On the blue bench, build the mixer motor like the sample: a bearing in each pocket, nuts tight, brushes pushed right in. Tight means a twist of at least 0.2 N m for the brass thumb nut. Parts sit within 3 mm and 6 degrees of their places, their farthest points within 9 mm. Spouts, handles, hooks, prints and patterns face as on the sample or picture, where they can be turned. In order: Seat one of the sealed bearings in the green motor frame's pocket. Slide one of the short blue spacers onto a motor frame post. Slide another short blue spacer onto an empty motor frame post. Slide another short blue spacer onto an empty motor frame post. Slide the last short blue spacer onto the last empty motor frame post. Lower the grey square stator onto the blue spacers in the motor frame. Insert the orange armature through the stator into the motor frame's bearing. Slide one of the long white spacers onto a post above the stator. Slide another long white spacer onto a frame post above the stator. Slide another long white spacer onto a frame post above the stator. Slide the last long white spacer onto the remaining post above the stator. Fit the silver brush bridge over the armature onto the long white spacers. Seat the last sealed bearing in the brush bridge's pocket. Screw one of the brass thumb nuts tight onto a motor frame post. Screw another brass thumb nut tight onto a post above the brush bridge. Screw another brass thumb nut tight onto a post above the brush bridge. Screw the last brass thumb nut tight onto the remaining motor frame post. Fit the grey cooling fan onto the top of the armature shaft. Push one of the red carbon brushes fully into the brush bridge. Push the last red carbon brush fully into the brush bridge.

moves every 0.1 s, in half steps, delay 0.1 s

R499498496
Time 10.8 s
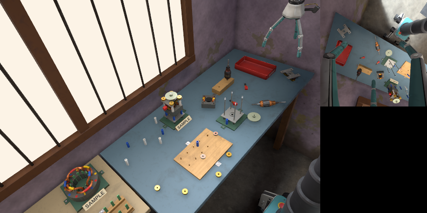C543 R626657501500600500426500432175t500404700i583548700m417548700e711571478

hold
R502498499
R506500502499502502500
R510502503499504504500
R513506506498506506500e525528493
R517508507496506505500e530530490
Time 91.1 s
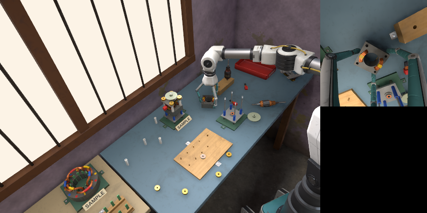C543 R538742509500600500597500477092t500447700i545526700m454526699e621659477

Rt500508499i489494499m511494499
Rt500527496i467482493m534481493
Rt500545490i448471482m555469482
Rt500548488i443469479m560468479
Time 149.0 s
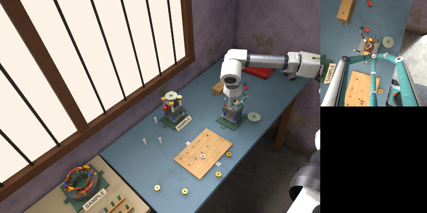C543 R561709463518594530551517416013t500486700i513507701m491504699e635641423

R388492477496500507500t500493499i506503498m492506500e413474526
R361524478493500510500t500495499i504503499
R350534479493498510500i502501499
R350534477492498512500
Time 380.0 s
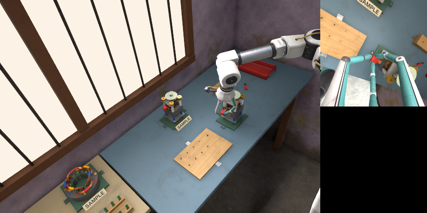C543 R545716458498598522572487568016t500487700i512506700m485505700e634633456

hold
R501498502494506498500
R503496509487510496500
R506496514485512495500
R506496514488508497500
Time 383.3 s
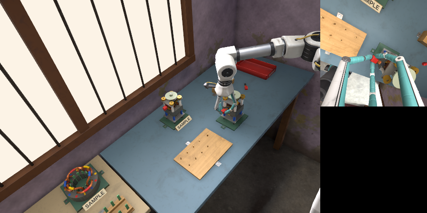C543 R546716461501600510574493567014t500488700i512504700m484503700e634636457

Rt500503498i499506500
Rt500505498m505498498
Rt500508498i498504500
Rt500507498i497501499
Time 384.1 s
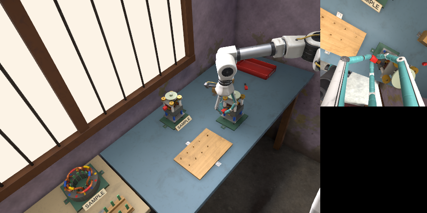C543 R547716461501600510574493567017t500486700i512509699m485501699e635636457

R489496486
Rt500501500i499495500
Rt500500501i500493501
Ri500493501
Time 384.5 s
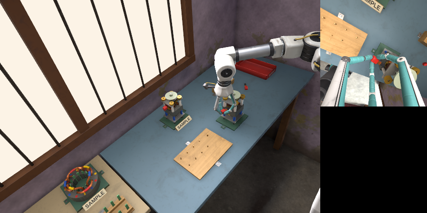C543 R545716460501600510574493567015t500489699i512509699m485502699e633636457

Rt500502501i498495500
Rt500504500i495498499
Rt500505498i494501498
hold
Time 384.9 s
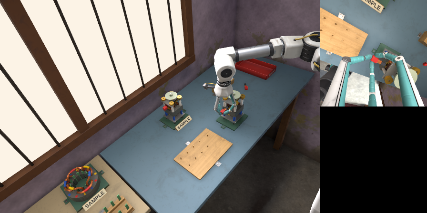C543 R545716459501600510574493567014t500488701i514504701m486501699e633636457

hold
hold
hold
R501496498501490502500
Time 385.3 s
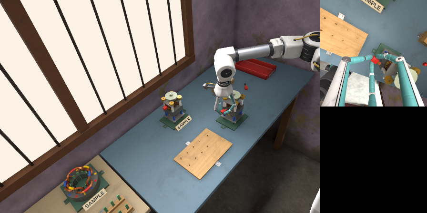C543 R545716459501600510574493567013t500490700i512507700m485501699e633636457

R502494499503482505500
R506494502502480507500
R508494502503484505500
R509496505
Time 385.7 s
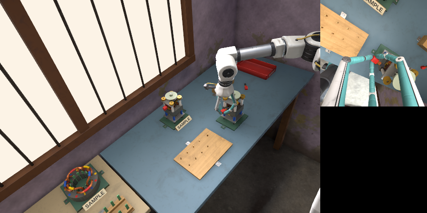C543 R545715460498599511568494573013t500490700i512507700m485501699e635636457

R509498505
R507498504
Rt500500499i499501499
Rt500501499m505499498
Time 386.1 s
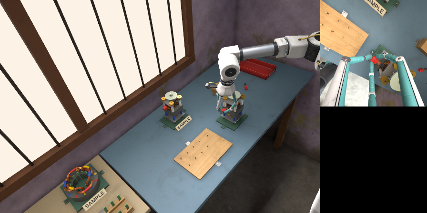C543 R546715461496599511566494575014t500488700i512506700m485500699e638636457

Rt500503499i498502499m505499499
Rt500506499i497502499m505499499
R502498499i496502499
R499498496i495501500
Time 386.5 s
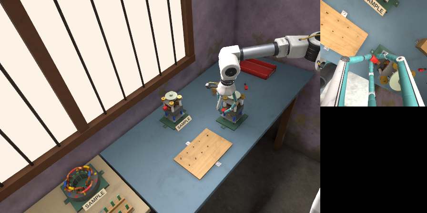C543 R546715461496599511566494575016t500487700i512507699m485498698e638636457

R495498490
R491498487
R489498486
Rt500499500i501494499
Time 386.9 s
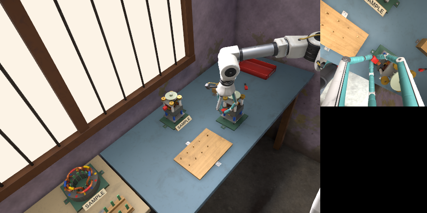C543 R546715460496599511566494575014t500490700i511510700m485499699e637636457

R496498493
Ri500493498m505498498
Rt500501499i498495498
Rt500503498i496497498
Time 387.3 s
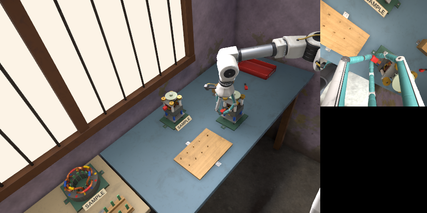C543 R545715459497599511566494575015t500487700i514506700m486499699e636636457

Rt500505499i494500499
hold
hold
hold
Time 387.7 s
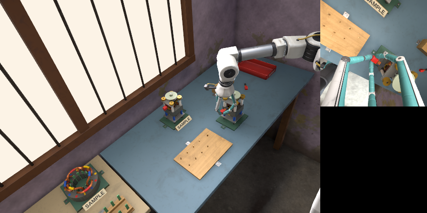C543 R545715459497599511566494575014t500489700i512506700m485499698e636636457

hold
R501498496504498495500
R502500499507494490500
R504500499508494488500
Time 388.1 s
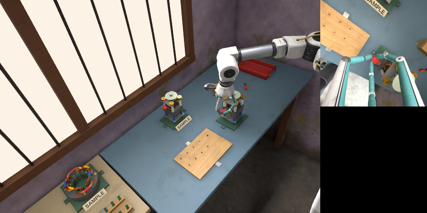C543 R545715459497599512566493575014t500489700i512507700m485499698e635636457

R507498504505496491500
R511496505504498495500
R510496507
hold
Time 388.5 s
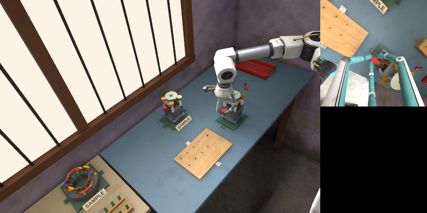C543 R546716460503599515563487577014t500489700i512507700m485499698e633635457

R505498504t500503499i499502500
Rt500505498i499503500
Rt500507498i499504500
Ri498503500
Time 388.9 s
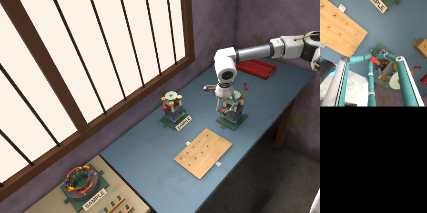C543 R547716461503599515562486577016t500486700i512507700m485497698e633635457

Rt500508497i497501499
R499498496i497499499
R496498493
R491498489
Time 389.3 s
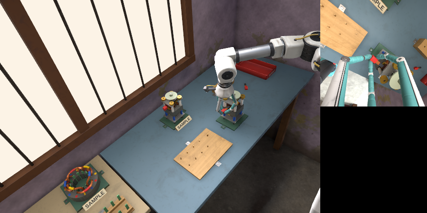C543 R547716460503599515563486577016t500487700i511509700m485497698e633635457

R489498488
Rt500500501i500496500
Ri500493500
Ri498492499
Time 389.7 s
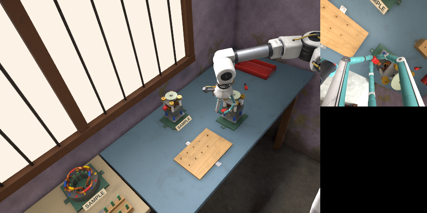C543 R545716459503599515563486577013t500490699i512509700m486498698e631635457

R499496496t500500501i496493498
Rt500501500i494497498
Rt500502499i493501498
hold
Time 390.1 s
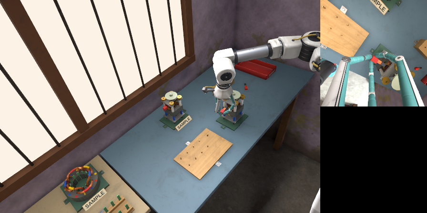C543 R545716459503599515563486577014t500488701i514503700m486498698e631635456

hold
hold
R502498499496504505500
R504498501492506512500
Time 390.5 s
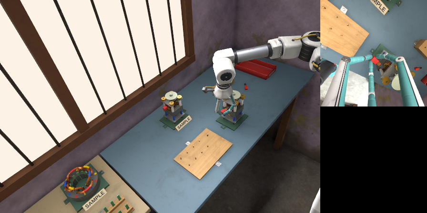C543 R545716459503599515563486577013t500489700i511507700m486497698e631635456

R507496504489510517500
R509496505488510519500e552514501
R509496505492508514500e546508499
R509498505495504509500
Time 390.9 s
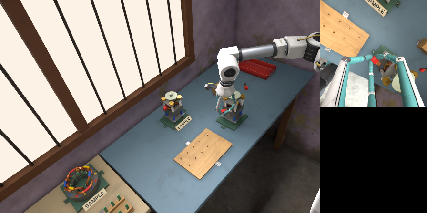C543 R545715460495599510567496574013t500489700i511507700m486497698e638637457

R509498505
R507500504
R505498504
hold
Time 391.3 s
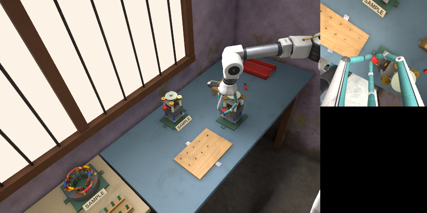C543 R546716460491599508568500573014t500488700i512506700m486496698e642637457

R504496501i500501500
Rt500504499i500502500
Rt500506498i499503500
Rt500508497i498503499
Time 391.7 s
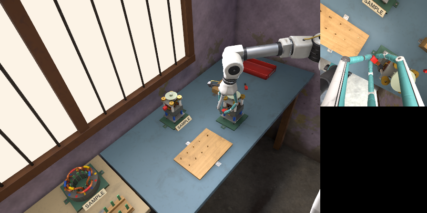C543 R547715461491599508568501573015t500487700i512506700m486495697e642637456

R499498498i497502499
R494498492i497500499
R493498489
R491496489
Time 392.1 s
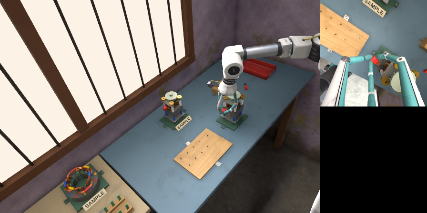C543 R546716460491599508568500573014t500489699i511510699m486497698e642637457

R493496489t500497502i500494500
Ri499493500
Rt500495502i499492500
Rt500497501i496495499
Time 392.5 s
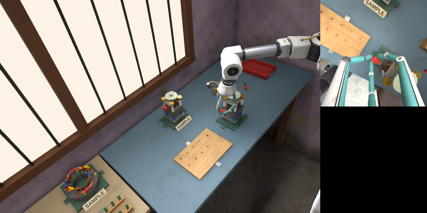C543 R545716459491599508568500573014t500489700i514507700m487498698e640637457

Rt500499500i494497498
Rt500502499i493502498
hold
hold
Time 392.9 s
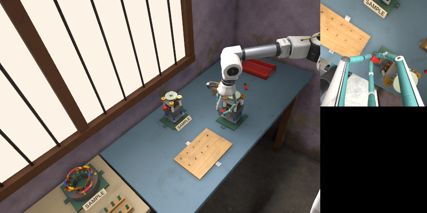C543 R545716459491599508568500573015t500487701i513505700m486497698e640637457

hold
R499498496506500495500
R499500496513498491500
R499500496519498487500
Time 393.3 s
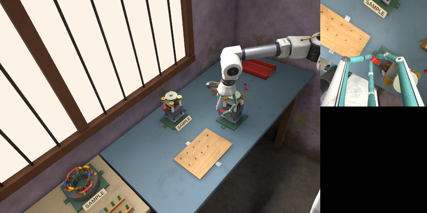C543 R545716459492599509568499573014t500488700i512508700m486497698e640637457

R501502496519498487500
R504500499514498489500
R508500502
R509498505
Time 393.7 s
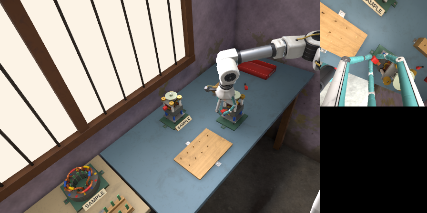C543 R546716460499598518567487573014t500488700i512508700m486497698e634635456

R509498505
R507498504
Rt500504499i499500500
Rt500507498i499501499
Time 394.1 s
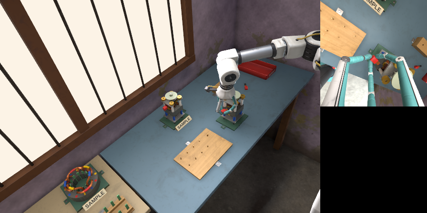C543 R547716461499598519566486573015t500486700i512506700m486495697e635635456

Rt500508498
Ri498502499
Rt500508498i497501499
R501498496t500508497i496500499
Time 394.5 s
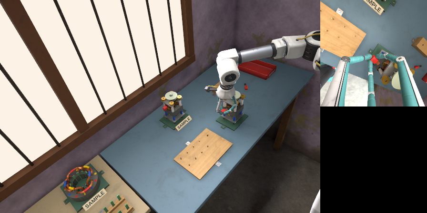C543 R546716461499598519566486573015t500487700i512507699m487495697e635635456

R496498493
R493498489
R491498489
Rt500499501i500495500
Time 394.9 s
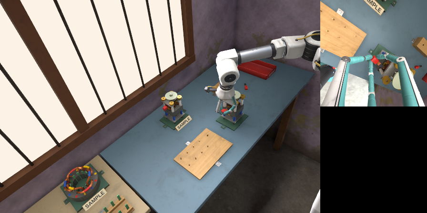C543 R546716460500598519567486573013t500490699i512510700m487497697e634635456

Rt500496502i499493500
Rt500496502i498492500
R499496496i496494499
Rt500500499i494497498
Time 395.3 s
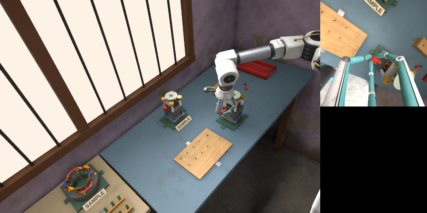C543 R545716459500598519567486573015t500487701i514505701m487497698e633635456

Rt500502498i494501498
hold
hold
hold
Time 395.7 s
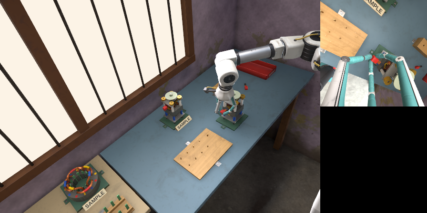C543 R545716459500598519567486573014t500488699i513507700m486497698e633635456

R501496498504500493500
R501492498508500486500
R502492501508500486500
R504492501507500490500
